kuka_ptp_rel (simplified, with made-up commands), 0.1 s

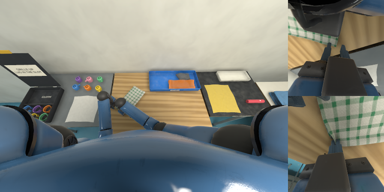R joints -54 17 74 0 -91 -1, 350 158 796, 0 0 -100, 82 -57 0, 3. L joints 11 -7 109 4 -98 -135, 402 262 827, 8 -5 -100, -81 58 -9, 32. Torso joints 722. Base. Head 0 63. Camera 94 0 1627, 45 0 -89, 0 -100 0

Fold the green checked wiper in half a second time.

R: PTP_REL {A1 0.02, A2 0.02, A3 -0.06, A4 0.01, A5 0.03, A6 -0.02}
R: GRIP(0.0)
L: PTP_REL {A1 -0.43, A2 0.22, A3 -1.85, A4 -0.04, A5 1.65, A6 0.33}
